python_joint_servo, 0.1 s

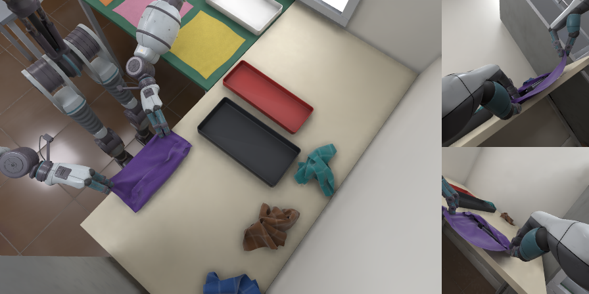R joints -34 50 -11 131 -35 -16 67, 359 -229 72, 49 20 -85, 79 31 53, 0, tips 21 49 154, 31 63 155, 7 58 153. L joints 11 49 -78 117 -88 -53 114, 345 38 19, 69 -33 -64, -58 27 -77, 9, tips 21 -42 153, 30 -71 154, 6 -71 154. Torso joints 569. Base. Camera 784 -165 1047, -21 27 -94, 78 63 0
right.servo_j([-0.593, 0.869, -0.189, 2.285, -0.606, -0.287, 1.175])
right.gripper.move(0.000)
right.move_thumb(0.021, 0.049, 0.154)
right.move_index(0.031, 0.063, 0.155)
right.move_middle(0.007, 0.058, 0.153)
left.servo_j([0.186, 0.855, -1.361, 2.034, -1.541, -0.932, 1.994])
left.gripper.move(0.009)
left.move_thumb(0.021, -0.042, 0.153)
left.move_index(0.030, -0.071, 0.154)
left.move_middle(0.006, -0.071, 0.154)
torso.move(0.569)
base.move(0.000, 0.000, 0.000)

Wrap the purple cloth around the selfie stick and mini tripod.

right.move_thumb(0.024, 0.070, 0.146)
right.move_index(0.029, 0.048, 0.150)
right.move_middle(0.006, 0.055, 0.152)
left.servo_j([0.185, 0.856, -1.361, 2.035, -1.543, -0.934, 1.995])
left.gripper.move(0.002)
left.move_thumb(0.021, -0.044, 0.153)
left.move_index(0.030, -0.067, 0.154)
left.move_middle(0.006, -0.067, 0.154)
